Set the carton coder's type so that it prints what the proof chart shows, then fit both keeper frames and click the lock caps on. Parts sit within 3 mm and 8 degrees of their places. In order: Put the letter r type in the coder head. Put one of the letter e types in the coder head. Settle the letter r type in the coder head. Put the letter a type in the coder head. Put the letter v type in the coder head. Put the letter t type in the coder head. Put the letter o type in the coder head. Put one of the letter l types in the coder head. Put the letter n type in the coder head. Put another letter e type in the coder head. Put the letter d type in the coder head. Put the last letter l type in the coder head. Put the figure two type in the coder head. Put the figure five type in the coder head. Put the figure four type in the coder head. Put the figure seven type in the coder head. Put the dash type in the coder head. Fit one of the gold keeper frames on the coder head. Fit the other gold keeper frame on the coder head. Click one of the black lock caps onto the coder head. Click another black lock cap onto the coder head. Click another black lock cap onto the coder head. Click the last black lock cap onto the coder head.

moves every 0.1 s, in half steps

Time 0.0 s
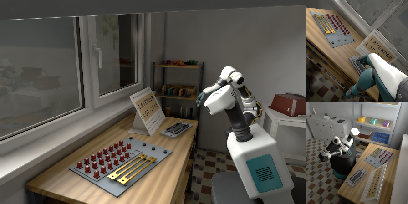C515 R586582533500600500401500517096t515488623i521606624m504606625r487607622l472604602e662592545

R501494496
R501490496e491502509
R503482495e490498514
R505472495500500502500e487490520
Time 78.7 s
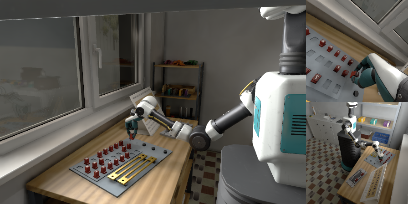C515 R474619508500600500418500558005t515530625i516558625m507544570r490540562l479540556e556599454

R583494595500502500500
R585494595
R586492593
R590494590
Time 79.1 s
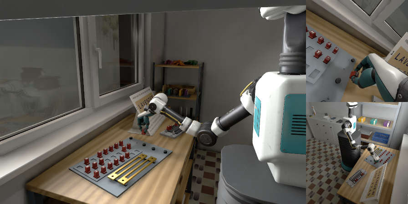C515 R490618526500600500419500558006t515530625i516558625m507544570r490540562l479540556e570600469

R592494588
R593492585500502500500
R595492583
R597492581
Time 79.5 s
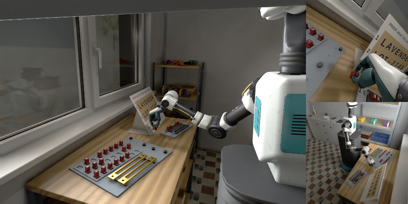C515 R507618542500600500419500559006t515530625i516558625m507544570r490540562l479540556e588597484

R601494580
R600494578
R604494578
R604492574500502500500
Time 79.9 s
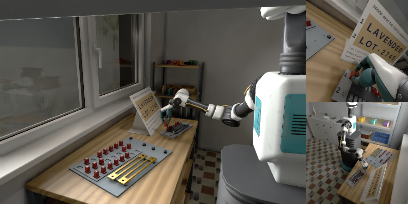C515 R526618557500600500419500559006t515530625i516558625m507544570r490540562l479540556e609586496

R606492574
R605492572
R605494572
R603494570
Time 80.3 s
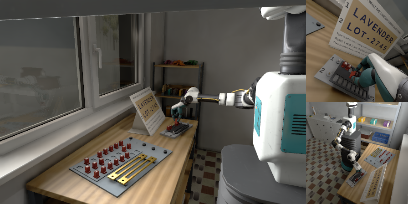C515 R546618570500600499419500559006t515530625i516558625m507544570r490540562l479540556e627566505

R590496564
R572500550
R547508530
R526516510
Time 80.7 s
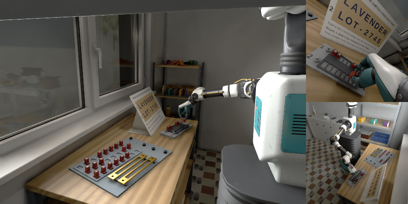C515 R558619580500600499420500559006t515530625i516558625m507544570r490540562l479540556e630551507

R510518499
R503514493502500500500
R501506494
R501500494
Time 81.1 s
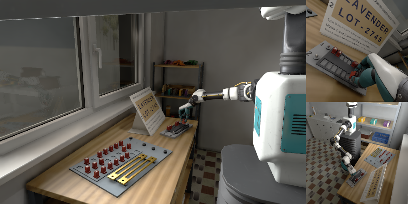C515 R558622580500600500419500559006t515530625i516558625m507544570r490540562l479540556e630555506

hold
hold
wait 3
R503494493
hold
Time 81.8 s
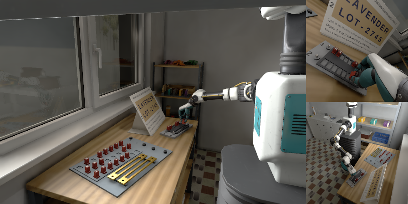C515 R558622580500600500420500559006t515530625i516558625m507544570r490540562l479540556e630556506

hold
hold
R501510496
R499524496500500498500
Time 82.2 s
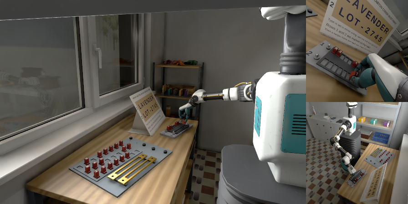C515 R558624580500600500420500559006t515530625i516558625m507544570r490540562l479540556e630556506

R499534496
R499528496
R501520496
R501512496
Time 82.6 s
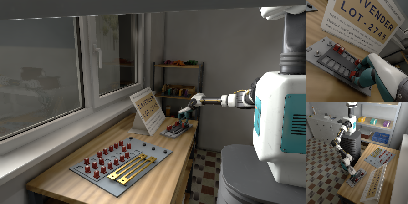C515 R558629580501600500420501559005t515530625i516558625m507544570r490540562l479540556e628566504

R501508496
R502506498
R502504498
hold
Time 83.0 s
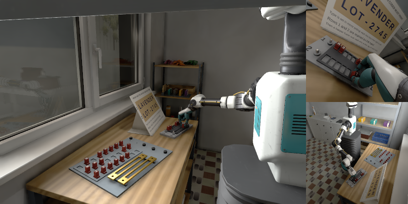C515 R558631580501600500420501559005t515530625i516558625m507544570r490540562l479540556e627568503

R501498496
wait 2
R501496496t500502500i500499500
Rt500499500i500499500
R501494496t500498500i500502500
R502492498t500496500i500504500
R502480498t500490500i499513500m500500501r500500501l500500501
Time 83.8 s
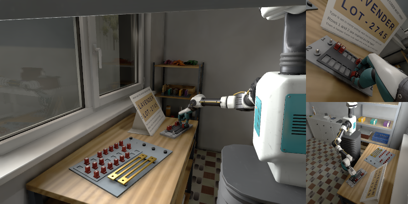C515 R558631580501600500420501559010t515527625i516561626m507544570r490540562l479540556e627568504

R499466494t500491500i499514500m500500502r500500502l500500502
R487450482t500495500i499510500
R470448464m499500502r500500502
R445460439m499500502r500500502l500499501
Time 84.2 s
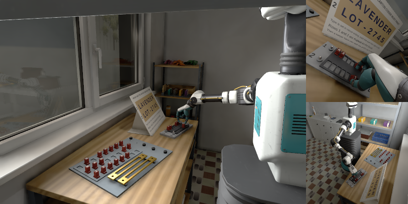C515 R554623576501600500420501559023t515520625i515572626m506544572r490540564l479540558e629561505

R425478418
R414492407m500500502l500499501
R409496404500500500500l500500501
R408496406
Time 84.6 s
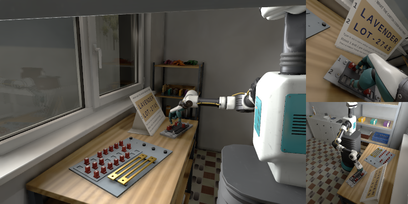C515 R538622560501600500420501560023t515521625i515573626m506543574r490540566l479539559e627570503

R409496406
R409496406
R409496406
R409498406500498500500
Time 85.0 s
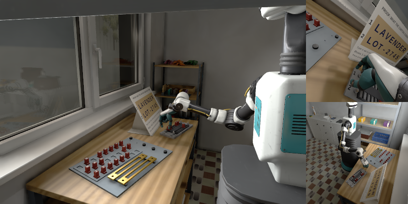C515 R523622545501600500420501560023t515521625i515573626m506543574r490540566l479539560e612590493

R409498406
R409498406
R409496406
R409498406
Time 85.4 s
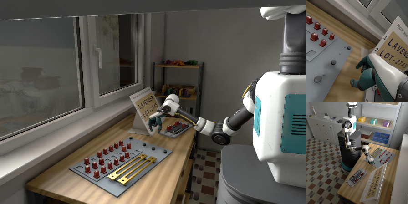C515 R504622526501600500419501559023t515521625i515573626m506543574r490540566l479539560e590603478

R409498406
R409498406500498502500
R409496406
R412496408
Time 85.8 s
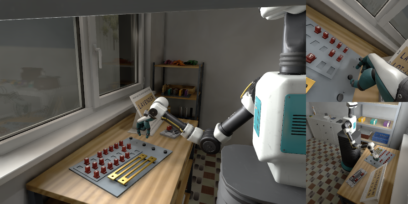C515 R486622509500600500419500559023t515521625i515573626m506543574r490540566l479539560e571606460

R412496408
R412496408
R412496408
R412496408
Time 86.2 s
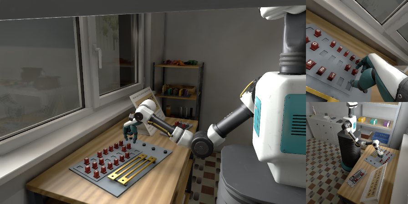C515 R469621492501600500419500558023t515521625i515573626m506543574r490540566l479539560e556602445

R409498406
R409496406
R409498406500498502500
R412496410
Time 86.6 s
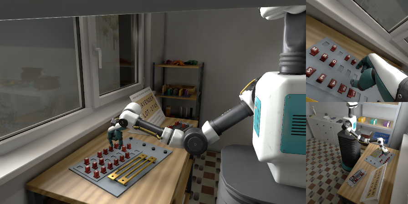C515 R452622476500600500418500558022t515521625i515573626m506543574r490540566l479539560e545593433

R419500413
R431504427
R449510445
R473516470
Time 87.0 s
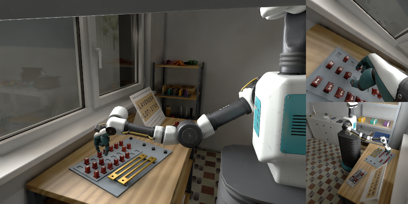C515 R440623463500600500418500558022t515521625i515573626m506543574r490540566l479539560e537582428

R490518485
R499516496
R502510500
R502504500
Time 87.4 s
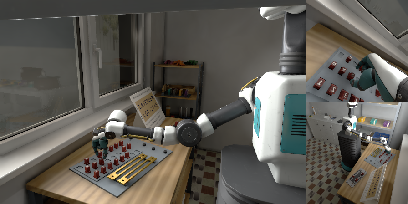C515 R439626462500600500418500558022t515521625i515573626m506543574r490540566l479539560e536581428

hold
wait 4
R502498500
hold
hold
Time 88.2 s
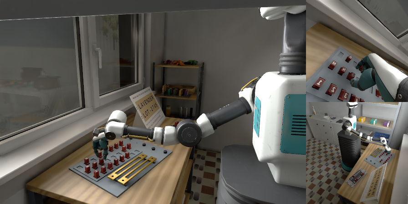C515 R439627463500600500418500558022t515521625i515573626m506543574r490540566l479539560e537581428

hold
R502514498t500506500i500494500
R502530498
R504536497t500506500i500494500
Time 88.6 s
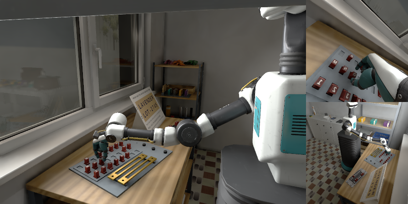C515 R439631463500600500418500558015t515525625i515568626m506543574r490540566l479539560e537581429

R502524498t500506500i500494500
R502512498t500505500i500494500
Rt500505500i500494500
Rt500506500i501493500
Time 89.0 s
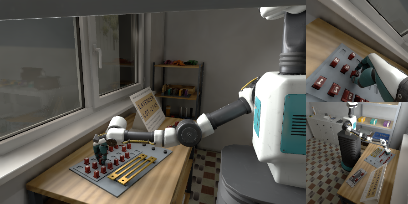C515 R439634463500600500418500558006t515531625i515562626m506544574r490540566l479539560e537582429

Rt500506500i501493500
Rt500501500
Rt500505498i500495498m500500499r500500499l500500499
Rm500500497r500500498l500500498
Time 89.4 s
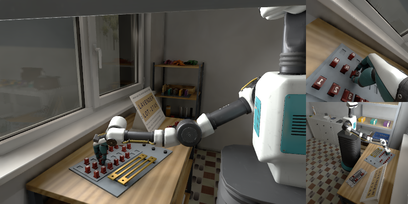C515 R439634463500600500418500558005t515531625i516559626m506544574r490540565l478539559e537582429

Rr500500497l501500497
Rm500500497
R502488498
R502478498m500500498r499501499l500501499
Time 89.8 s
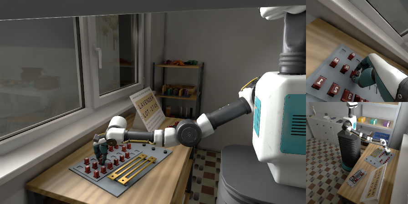C515 R439633463500600500418500558004t515532625i516559626m506544571r490540563l479539557e537582429

R504458499
R506436501
R523428517
R549438543
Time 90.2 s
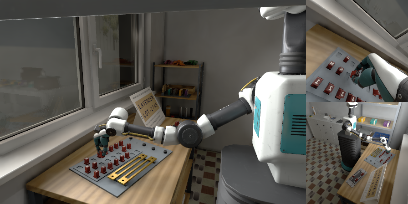C515 R441622465499600500418499558004t515532625i516559626m506544570r490541562l479540556e537582428

R575460572
R587478586
R590490588
R592496588
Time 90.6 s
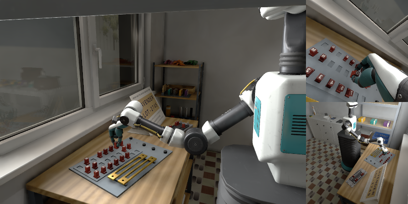C515 R457619481499600500418499558004t515532625i516559626m506544570r490541562l479540556e545593434

R592494588
R592494590
R590494588500502498500
R590494588
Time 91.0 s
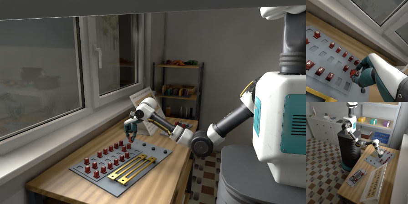C515 R474619497500600500419500558004t515532625i516559626m506544570r490541562l479540556e556601446

R592494588
R594494589
R594494589
R592494590
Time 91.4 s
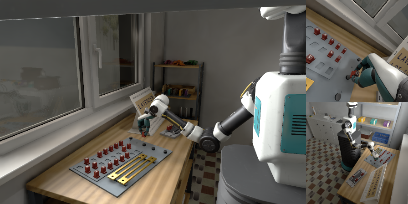C515 R491618514500600500419500558004t515532625i516559626m506544570r490541562l479540556e571605462

R592494588
R592494588500502500500
R592494590
R592494590
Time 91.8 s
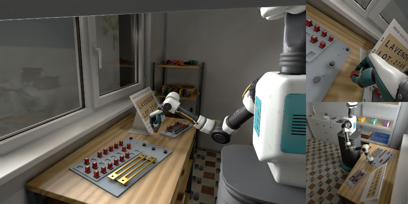C515 R508618531500600500419500559004t515532625i516559626m506544570r490541562l479540556e590602480

R592494590
R592494588
R592494590
R592494590
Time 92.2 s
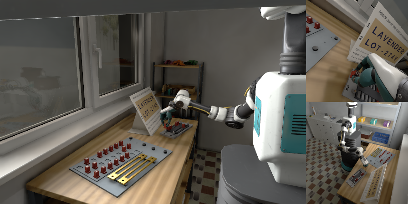C515 R525618548500600500419500559004t515532625i516559626m506544570r490541562l479540556e612588495

R592492590500502502500
R592492588
R592492588t502505499m500500499r500500499
R592492588
